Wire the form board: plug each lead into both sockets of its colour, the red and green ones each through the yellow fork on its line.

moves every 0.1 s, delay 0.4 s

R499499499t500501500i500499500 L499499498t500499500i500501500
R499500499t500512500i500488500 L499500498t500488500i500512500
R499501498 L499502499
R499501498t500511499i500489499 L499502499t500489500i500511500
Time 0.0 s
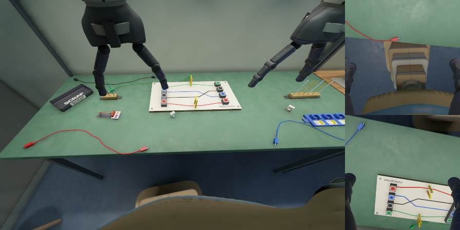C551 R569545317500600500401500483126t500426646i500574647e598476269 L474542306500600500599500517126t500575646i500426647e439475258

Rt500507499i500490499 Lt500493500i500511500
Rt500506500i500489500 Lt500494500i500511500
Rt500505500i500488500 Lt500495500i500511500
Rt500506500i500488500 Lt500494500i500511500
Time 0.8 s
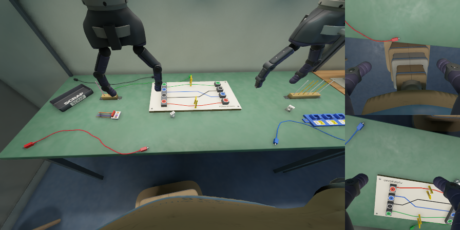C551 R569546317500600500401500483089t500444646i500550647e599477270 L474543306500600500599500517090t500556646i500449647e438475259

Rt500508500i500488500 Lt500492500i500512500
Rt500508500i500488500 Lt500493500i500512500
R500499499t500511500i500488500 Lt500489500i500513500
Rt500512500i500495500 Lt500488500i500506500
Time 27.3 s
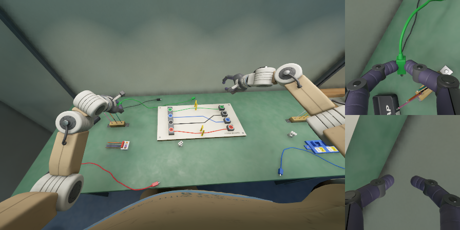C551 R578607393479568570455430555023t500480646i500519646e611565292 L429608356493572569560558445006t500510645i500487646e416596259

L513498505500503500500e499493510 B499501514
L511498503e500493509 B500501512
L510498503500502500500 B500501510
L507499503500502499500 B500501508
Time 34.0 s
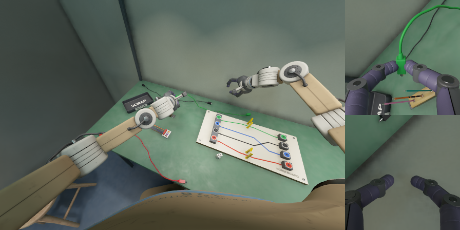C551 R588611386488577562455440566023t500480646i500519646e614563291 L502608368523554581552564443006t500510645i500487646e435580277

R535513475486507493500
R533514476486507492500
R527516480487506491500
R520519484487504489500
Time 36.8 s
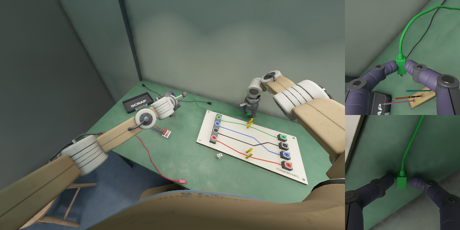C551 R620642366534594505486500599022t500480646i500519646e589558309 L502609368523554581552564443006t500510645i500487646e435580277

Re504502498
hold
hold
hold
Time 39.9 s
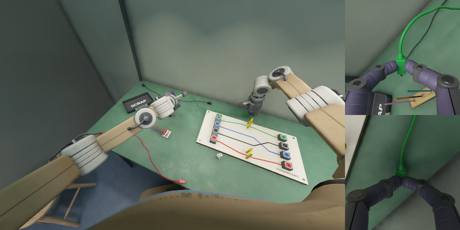C551 R620635365527595513492489599000t500492644i500506644e604559301 L502608367523554581552564443006t500510645i500487646e434580277

R484473506512506513500e518491486 L477494501500498498500
R476476510512506514500e512492491 L468493501500498498500
R468477515512505515500e508493494 L458493502500497497500
R463480518512504515500e504497497 L452494502500497496500
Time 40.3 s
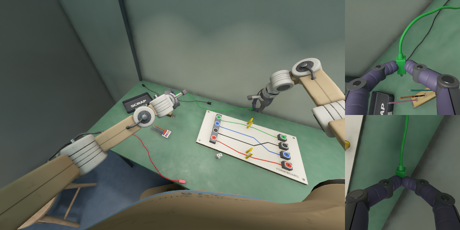C551 R619622365513595529507469595000t500492644i500506644e615559291 L500605368523554581552564443006t500510645i500487646e432581277

R461480520512504515500e500503499 L449493503500497496500
R462481519512504514500 L451493503499497497500
R462481519512504514500 L451493503499496497500
R461481519512503515500 L450493503500496497500e480502492
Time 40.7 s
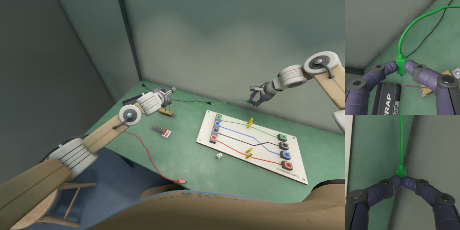C551 R609614370500590543521458588000t500492644i500506644e619556288 L487603369522553582556562445006t500510645i500487646e424583276

R463481519512503514500 L451493503500497497500e480499493
R466483517511503512500 L457494503500497497500i500537476e484498495
R473486513509503510500 L465495502500497497500
R482490508506502507500 L475496501
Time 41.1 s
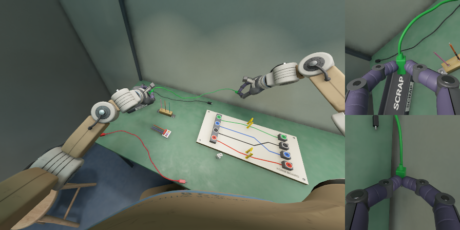C551 R593606380485579559536449578000t500492644i500506644e619558288 L466600371520553582562558447006t500510645i500487646e414587270

R490494503504501504500 L487497500
hold
hold
hold
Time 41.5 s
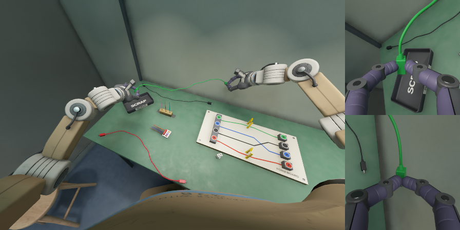C551 R577598389474565572551446567000t500492644i500506644e616564289 L446599373519552583567555450006t500510645i500487646e406587267

hold
hold
R499498499
R499499500
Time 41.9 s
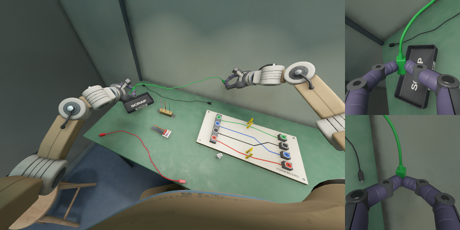C551 R576598390473562573552445566000t500492644i500506644e615565288 L444598373519552583567555450006t500510645i500487646e405587267

hold
hold
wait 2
R502499488498499497500 L501499493500500499500
R503500477495498495500 L503499488500501499500
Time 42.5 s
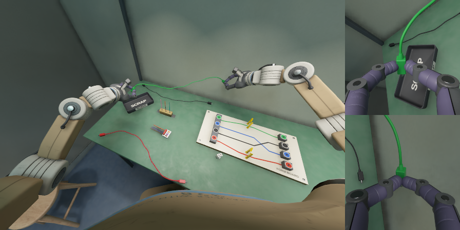C551 R576598390473562573552445566000t500492644i500506644e615565288 L444598373519552583567555450006t500510645i500487646e405587267

R504501467492497493500 L505498483500502500500
R505502461490497490500 L506498480500502500500
R506502459490497489500 L507499479501502499500
R506503457489496489500e510480498 L507500479501503499500
R506503457489496490500e510475499 L507499479500503499500
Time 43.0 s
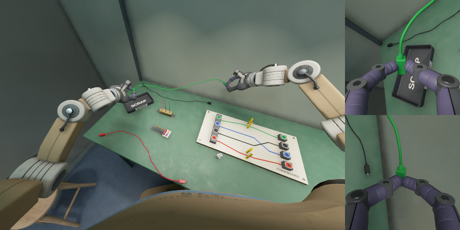C551 R577599381475569568547447571000t500492644i500506644e618563286 L445598369520552583567555449006t500510645i500487646e405589264

R507503457488496490500e509473500 L507499479500503499500
R506504457488496489500e506473502 L508500479
R505503457489496489500e505469502 L508499479501502500500
R505505459488496489500e503464504 L509500480501503500500
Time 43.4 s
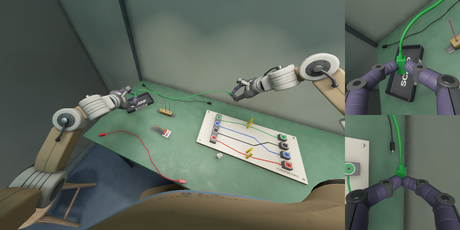C551 R580601363484581556534451580000t500492644i500506644e623555284 L449599360524551582565554447006t500510645i500487646e404593259

R506508462487496489500e497466509 L510501480500503499500
R505512470487496488500e489471515 L512502483500503499500e501502494
R504517478486496487500e482477523 L515505485
R503519485486495487500e475484528 L517506487501502499500
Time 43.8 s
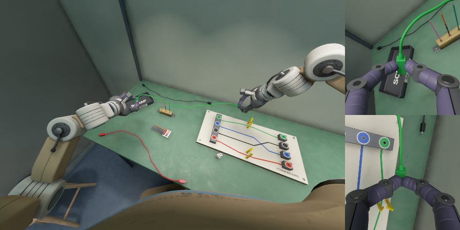C551 R583603347494590543523459588000t500492644i500506644e626545284 L452598352527550582564554446006t500510645i500487646e404595255

R502521489487495487500e472489529 L518506488501503499500
R502522490487496487500e468494530 L518505489501503500500
R501521491488496487500e465496529 L518506489501502500500
R501521492489496488500e465498526 L516505490501502499500
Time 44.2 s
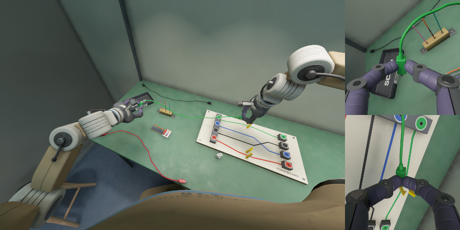C551 R585612334511597523510476597000t500492644i500506644e620531292 L460601344531550581562554443006t500510645i500487646e405599250

R501518493491496491500e469500520 L513505491501502499500
R500517495494498494500e477502514 L509502493
R500517497497499497500e485507509 L506500495
R499516499e492510505 L503499497
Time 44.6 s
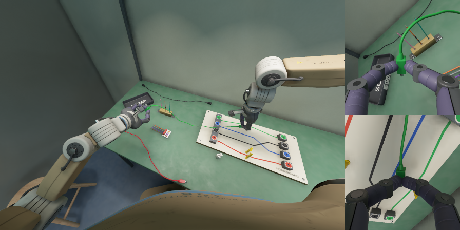C551 R587621331527596508501492600000t500492644i500506644e610529302 L467604341533549580560554442006t500510645i500487646e406600247

R499516499 L501499497500501500500
R499515498 L500500497
R499513499 L500500497
R500507499
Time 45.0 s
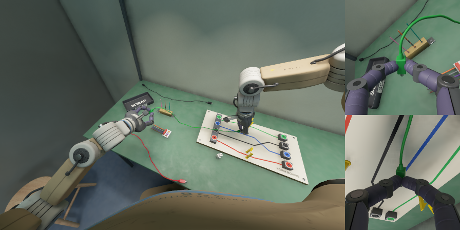C551 R588630329534594501498500600000t500492644i500506644e599531308 L471605338535548580560554441006t500510645i500487646e407601246

hold
hold
Ri500473483
Rt500513493i500481490
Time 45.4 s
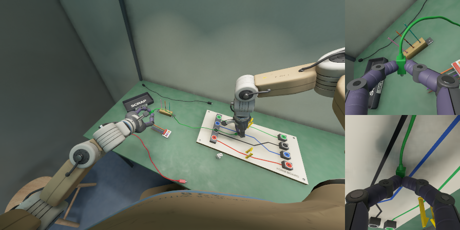C551 R588636329534594501498500600000t500492644i500506644e598535309 L471605338535549580559554441006t500510645i500487646e407601245

Rt500499499i500499499
Rt500489502i500512503
Rt500487502i500515503
R499499498t500487503i500516504
Rt500491501i500507501
